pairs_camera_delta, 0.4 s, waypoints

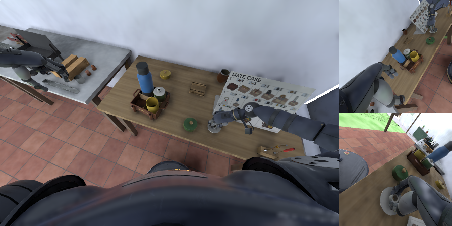R 285 82 705, 0 50 87, -99 -12 7, 18, tips 15 29 124, 23 61 126, 6 63 125, -10 41 57, -21 40 52. L -422 -111 415, 1 50 87, -71 61 -35, 56, tips 15 -11 125, 24 -82 125, 6 -82 125, -10 -40 66, -21 -40 59. Base. Head -5 60. Camera 705, 0 -50 -87

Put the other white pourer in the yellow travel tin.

R: position x=-60 y=-57 z=-59 grip=-14 thumb thumb_x=+1 thumb_y=+14 thumb_z=-4 index index_x=-1 index_y=-6 index_z=-2 middle middle_x=+0 middle_y=-6 middle_z=-2 ring ring_x=+0 ring_y=+0 ring_z=+0 little little_x=+0 little_y=+0 little_z=+0 | L: position x=-1 y=+0 z=+0 grip=+1 thumb thumb_x=+1 thumb_y=+0 thumb_z=+0 index index_x=-1 index_y=-1 index_z=+0 middle middle_x=-1 middle_y=+1 middle_z=+0 little little_x=+0 little_y=+0 little_z=+0 | base forward=+0 left=+0 turn_left=+0.0
